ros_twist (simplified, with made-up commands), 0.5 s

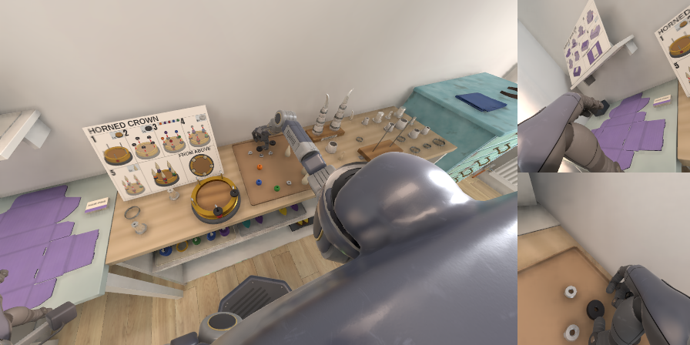R 611 -440 31, 1 11 -99, 100 -1 0, 25, tips 17 19 107, 16 75 107, 6 43 74, -10 40 66, -21 39 60. L 400 329 202, 54 17 -83, -79 -24 -56, 96, tips 15 12 123, 21 -106 124, 4 -106 125, -13 -107 122, -28 -104 102. Base. Head -37 52. Camera 93 -47 634, 50 -37 -79, -60 -80 0

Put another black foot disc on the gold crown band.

right_twist: {linear: {x: 0.002, y: 0.000, z: -0.053}, angular: {x: 0.00, y: 0.00, z: 0.00}}
right_gripper: {position: 0.019}
right_thumb: {thumb_x: 0.000, thumb_y: 0.008, thumb_z: 0.000}
right_index: {index_x: 0.000, index_y: -0.008, index_z: 0.002}
right_middle: {middle_x: 0.000, middle_y: 0.000, middle_z: 0.000}
right_ring: {ring_x: 0.000, ring_y: 0.000, ring_z: 0.000}
right_little: {little_x: 0.000, little_y: 0.000, little_z: 0.000}
left_twist: {linear: {x: 0.000, y: 0.000, z: 0.000}, angular: {x: 0.00, y: 0.00, z: 0.00}}
left_gripper: {position: 0.096}
left_thumb: {thumb_x: 0.000, thumb_y: 0.000, thumb_z: 0.000}
left_index: {index_x: 0.000, index_y: 0.000, index_z: 0.000}
left_middle: {middle_x: 0.000, middle_y: 0.000, middle_z: 0.000}
left_ring: {ring_x: 0.000, ring_y: 0.000, ring_z: 0.000}
left_little: {little_x: 0.000, little_y: 0.000, little_z: 0.000}
cmd_vel: {linear: {x: 0.000, y: 0.000}, angular: {z: 0.000}}
head: {pan: 0.00, tilt: 0.00}
